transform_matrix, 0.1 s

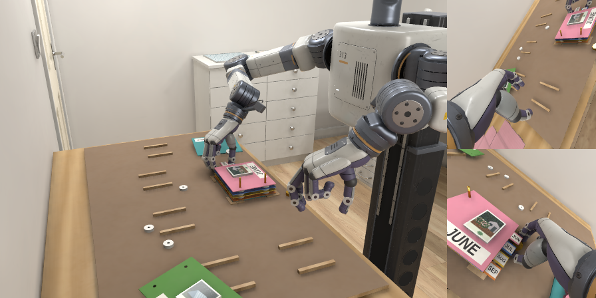R 467 -116 25, 0 17 -98, 98 19 3, 35, tips 15 22 124, 24 72 125, 6 72 125, -10 40 66, -21 39 60. L 440 350 147, 0 0 -100, -83 56 0, 58, tips 15 -10 124, 23 -83 125, 6 -83 125, -10 -40 66, -21 -39 60. Base. Camera 815 876 518, -31 -87 -39, -94 34 -2
right matrix: -0.193 0.981 -0.002 0.467 0.966 0.191 0.175 -0.116 0.172 0.032 -0.985 0.025; gripper: 0.035; thumb: 0.015 0.022 0.124; index: 0.024 0.072 0.125; middle: 0.006 0.072 0.125; ring: -0.010 0.040 0.066; little: -0.021 0.039 0.060
left matrix: -0.563 -0.827 -0.003 0.440 -0.827 0.563 0.001 0.350 0.001 0.003 -1.000 0.147; gripper: 0.058; thumb: 0.015 -0.010 0.124; index: 0.023 -0.083 0.125; middle: 0.006 -0.083 0.125; ring: -0.010 -0.040 0.066; little: -0.021 -0.039 0.060
base: 0.000 0.000 0.000

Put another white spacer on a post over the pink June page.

right matrix: -0.193 0.981 -0.003 0.467 0.966 0.191 0.174 -0.117 0.171 0.031 -0.985 0.025; gripper: 0.027; thumb: 0.015 0.026 0.124; index: 0.024 0.067 0.125; middle: 0.006 0.067 0.125; ring: -0.010 0.040 0.067
left middle: 0.006 -0.084 0.125; little: -0.021 -0.039 0.059
